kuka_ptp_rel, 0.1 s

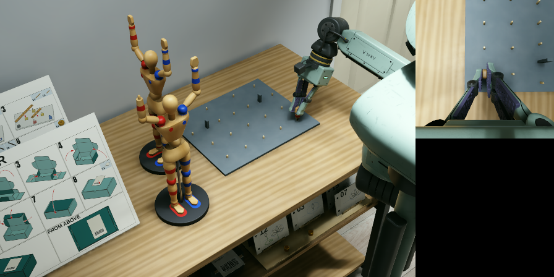R joints 76 78 -78 89 -77 96 -75, 698 -198 52, 0 44 -90, 100 0 0, 7. Torso joints 605. Base. Camera -206 700 1058, 63 -40 -66, -57 -82 -5

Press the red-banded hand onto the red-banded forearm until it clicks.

PTP_REL {A1 -0.20, A2 1.20, A3 1.05, A4 1.08, A5 1.20, A6 0.71, A7 1.84}
GRIP(0.0)
